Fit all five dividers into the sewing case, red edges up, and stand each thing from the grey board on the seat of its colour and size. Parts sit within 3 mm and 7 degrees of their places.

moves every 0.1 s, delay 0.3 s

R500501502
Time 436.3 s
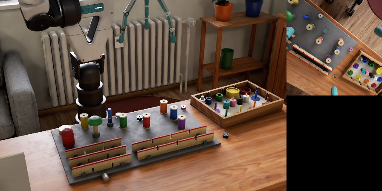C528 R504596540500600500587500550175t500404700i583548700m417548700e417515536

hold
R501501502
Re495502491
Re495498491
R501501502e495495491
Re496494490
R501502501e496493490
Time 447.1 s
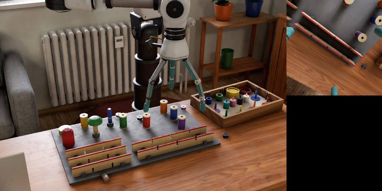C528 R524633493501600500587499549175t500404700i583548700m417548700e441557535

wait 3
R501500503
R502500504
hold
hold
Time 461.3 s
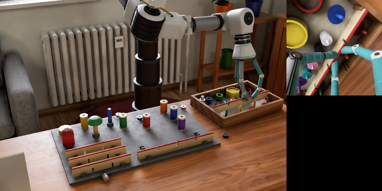C528 R601662553514595471545468417012t500501696i515510700m485511700e506585546

R500505502
R500504502
hold
hold
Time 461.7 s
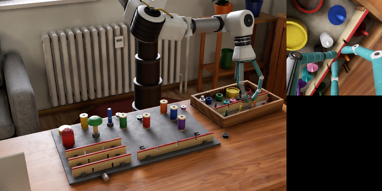C528 R601664553513595471545468417012t500501696i515511700m485511700e506586546

hold
Rt500487505i511507500m489507500
Rt500481506i510506499m489506499
Rt500479506i511506499m489506499
Rt500493502i507504500m493504500
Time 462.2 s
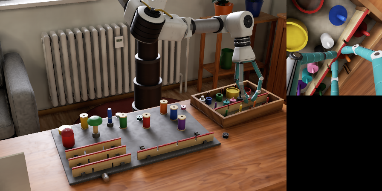C528 R601664553514595471545468417012t500501696i515511700m485511700e506587547

Rt500501500i502501501m499501501
Rt500507498i499499501m502499501
Rt500512496i497498500
Rt500514495i498499500
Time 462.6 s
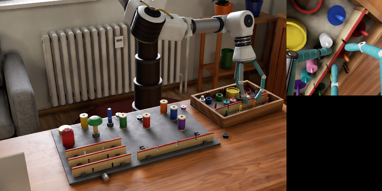C528 R601664553514595471545468417038t500487701i527517699m473517700e506586547

R501501501t500503499i500499500m500499500
Rt500496502
Rt500492504
Rt500493503
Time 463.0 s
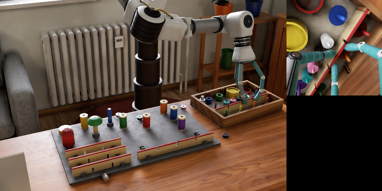C528 R601664554513595471545468417028t500499697i525516700m475516700e506587547

Rt500499500m499500499
R500499502t500503498i501500499
R500491502
R499481500t500502500
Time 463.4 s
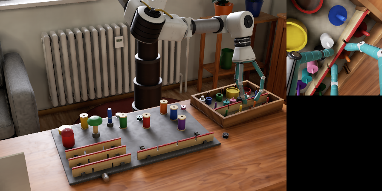C528 R601664553514595471545468417032t500493700i526516700m474516700e506587547

R492472494t500501500
R483469486t500501500
R470475473500501501500e460483478
R459484463500502501500e448487477
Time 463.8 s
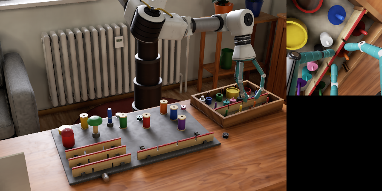C528 R601662553514595471545468417031t500495699i527516699m473516700e506585546

R453493457501502500500e440490478
R451497456501502500500e436493482
R451499456501502500500e437493486
R451500456e438493490
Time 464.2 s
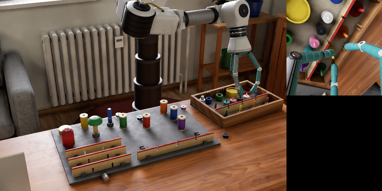C528 R591652545513595471544468416031t500496699i527516699m473516700e496580540

R451501456500502501500e439493493
R451501456500502500500e441492496
R451500456500502500500
R451500455500502500500
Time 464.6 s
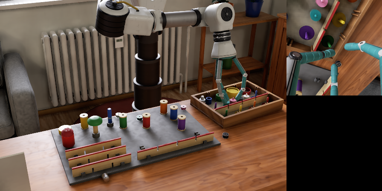C528 R574651529513595472542469415031t500496699i527516699m473516700e476577535

R451500455500502500500
R451500456501502501500
R451500456501502500500e456490507
R451501456500502500500e459490508
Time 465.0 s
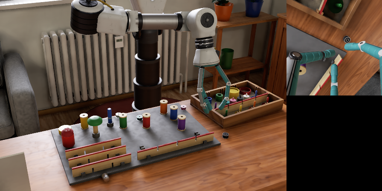C528 R556652513513595472540469414031t500496699i527516699m473516699e457574534

R453504458500502500500e465492508
R457508463500502500500
R469513473
R481515483
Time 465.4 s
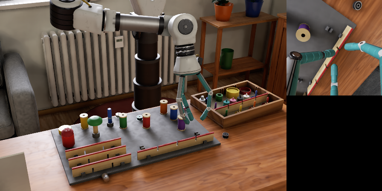C528 R538652496512595473538470413031t500496699i527516699m473516699e441571537

R492512493
hold
hold
hold
